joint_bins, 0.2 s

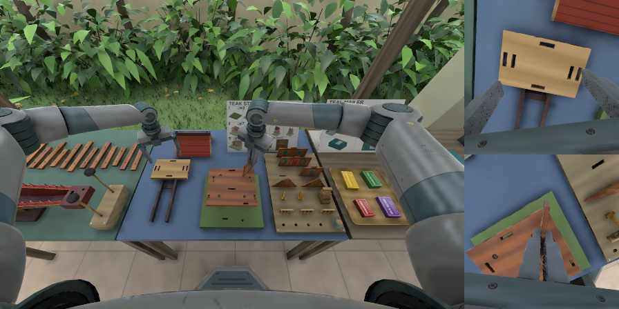R joints 79 26 -94 100 -101 83 -67, 587 -84 960, 0 0 -100, -62 -78 0, 5. L joints 83 43 -108 83 87 -67 61, 660 331 901, 0 0 -100, 34 -94 0, 128. Torso joints 829. Base. Head 0 50. Camera 134 1 1550, 64 0 -77, 0 -100 0

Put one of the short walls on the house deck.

130 112 127 124 130 130 109 0 128 128 128 128 128 128 128 255 128 128 128 128 128 128
